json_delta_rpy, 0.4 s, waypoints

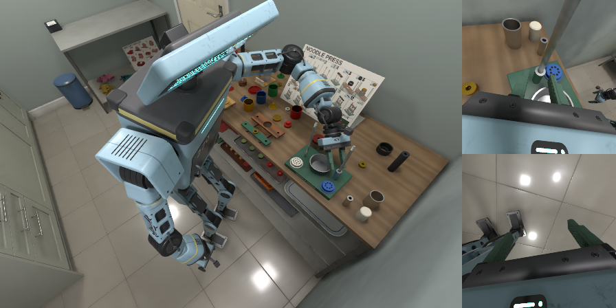R 118 -301 393, 0 0 -100, -2 -100 0, 110. L 586 145 947, 41 -67 -62, -85 -52 0, 38. Base. Camera 431 -450 1716, -29 53 -80, 92 39 -8

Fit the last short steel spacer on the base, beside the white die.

{"right": {"position": {"x": -0.5, "y": 0.4, "z": 0.3}, "rotation": {"roll": -0.1, "pitch": 0.2, "yaw": 0.9}}, "left": {"position": {"x": -13.8, "y": 22.0, "z": 71.1}, "rotation": {"roll": 0.1, "pitch": -0.2, "yaw": 0.3}}, "base": {"forward": -0.3, "left": 0.1, "turn_left": 0.0}}
